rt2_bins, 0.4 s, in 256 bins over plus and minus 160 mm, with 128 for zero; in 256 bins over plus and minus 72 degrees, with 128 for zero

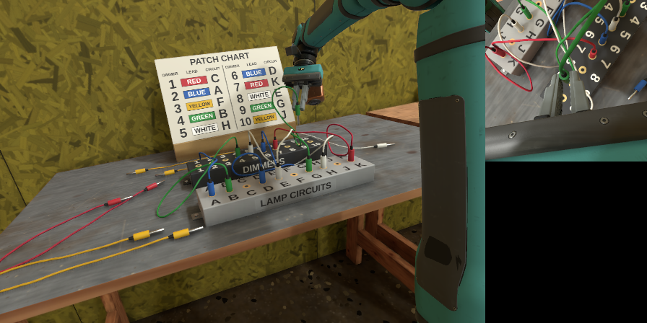R 593 -188 161, -31 50 -81, 85 53 0, 12. Camera 4 355 312, 81 -46 -36, -53 -84 -11

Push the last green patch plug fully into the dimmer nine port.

0 128 127 104 130 129 130 255
